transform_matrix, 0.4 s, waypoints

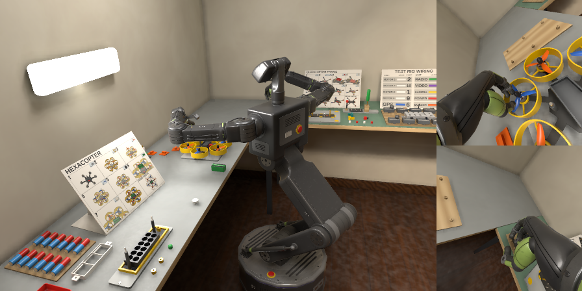R 400 -394 1008, 1 0 -100, 94 -34 1, 11, tips 17 29 106, 18 65 108, 6 44 74, -10 40 66, -21 39 59. L 575 144 885, 3 -5 -100, -53 85 -6, 13, tips 13 -34 124, 23 -61 125, 6 -62 125, -10 -40 66, -22 -39 59. Base. Camera -920 1186 1590, 71 -59 -39, -66 -74 -8
right matrix: 0.341 0.940 0.009 0.400 0.940 -0.341 0.004 -0.394 0.007 0.007 -1.000 1.008; gripper: 0.011; thumb: 0.017 0.029 0.106; index: 0.018 0.065 0.108; middle: 0.006 0.044 0.074; ring: -0.010 0.040 0.066; little: -0.021 0.039 0.059
left matrix: -0.848 -0.529 0.031 0.575 -0.530 0.846 -0.054 0.144 0.002 -0.063 -0.998 0.885; gripper: 0.013; thumb: 0.013 -0.034 0.124; index: 0.023 -0.061 0.125; middle: 0.006 -0.062 0.125; ring: -0.010 -0.040 0.066; little: -0.022 -0.039 0.059
base: 0.000 0.000 0.000

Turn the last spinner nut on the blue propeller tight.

right matrix: 0.341 0.940 0.011 0.400 0.940 -0.341 0.004 -0.394 0.007 0.009 -1.000 1.010; gripper: 0.010; index: 0.017 0.065 0.108; middle: 0.007 0.044 0.073
left matrix: -0.848 -0.530 0.033 0.559 -0.531 0.846 -0.055 0.147 0.001 -0.064 -0.998 0.885; gripper: 0.015; thumb: 0.015 -0.032 0.124; little: -0.021 -0.039 0.060
